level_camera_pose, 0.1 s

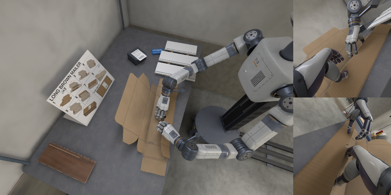R 101 967 456, -19 98 1, -15 -2 -99, 96, tips 15 -11 123, 21 100 126, 4 106 125, -12 107 121, -28 103 103. L 105 919 312, -34 85 41, 54 53 -65, 40, tips 17 -24 123, 21 -79 125, 4 -79 125, -12 -80 122, -27 -82 109. Base. Camera 982, 0 86 50, 100 0 0
R525742364481598501485498401096t500500500i500500500m500500500r500500500l500500500 L526730328466585541554553435040t500500500i500500500m500500500r500500500l500500500 B500500500

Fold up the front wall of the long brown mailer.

R526745364483599502485500401084t504502501i505492502r500501501l500501500 L525733329466584542554554435049t493510501m500501500l500499500
